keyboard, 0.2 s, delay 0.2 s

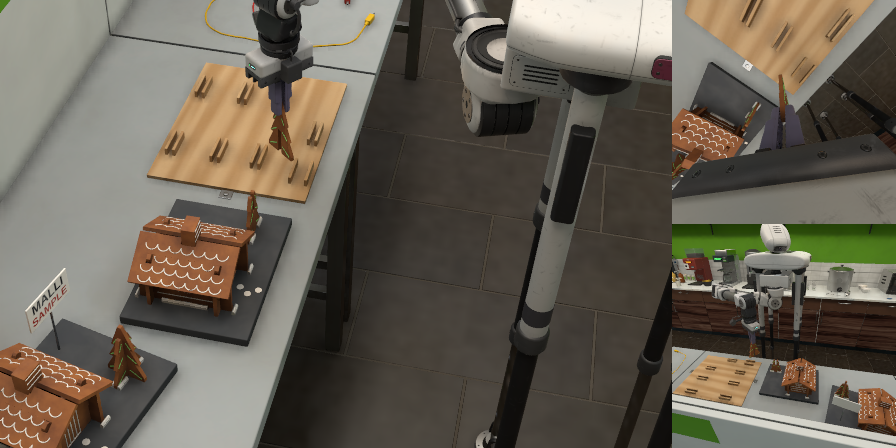R -67 1184 1552, 1 100 0, 78 0 62, 6. Base. Camera 1383, 2 69 73, 100 -3 0

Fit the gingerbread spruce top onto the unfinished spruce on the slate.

> a10 r8 s27 q9 x1
